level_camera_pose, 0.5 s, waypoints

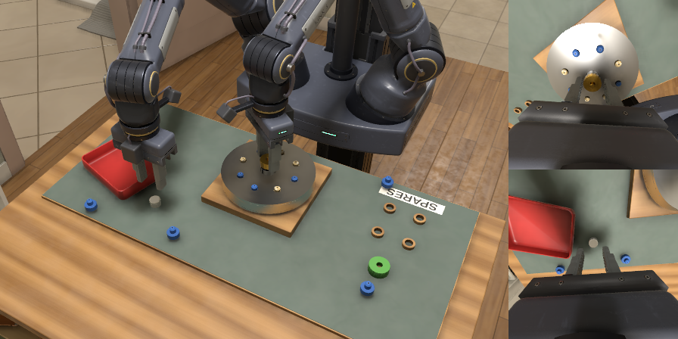R -204 743 761, 0 100 0, 87 0 -49, 35. L 22 731 806, 0 100 0, -42 0 91, 40. Base. Camera 822, -1 69 73, 100 1 0
R449686440500600500587500451035 L506683451500600500458500591040 B500500500

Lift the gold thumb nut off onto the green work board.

L506683451500600500570500572040
